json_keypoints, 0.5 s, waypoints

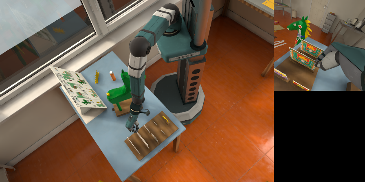R 403 476 823, -15 31 -94, 89 45 0, 0, tips 16 40 124, 17 52 126, 6 44 68. Base. Camera 285 900 2108, 4 -48 -88, -97 18 -14
{"arm": {"points": [421.0, 438.8, 935.3, 393.9, 471.7, 822.6, 411.7, 480.6, 822.7], "thumb": [15.6, 40.3, 124.0], "index": [17.4, 51.7, 125.6], "middle": [6.2, 43.8, 68.3]}, "base": [0.0, 0.0, 0.000]}

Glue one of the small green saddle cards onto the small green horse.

{"arm": {"points": [421.1, 439.1, 957.9, 394.1, 471.9, 845.2, 412.0, 480.9, 845.3], "thumb": [16.3, 49.8, 120.8], "index": [18.6, 42.0, 122.1], "middle": [6.2, 43.9, 63.3]}, "base": [-0.1, 0.0, 0.000]}
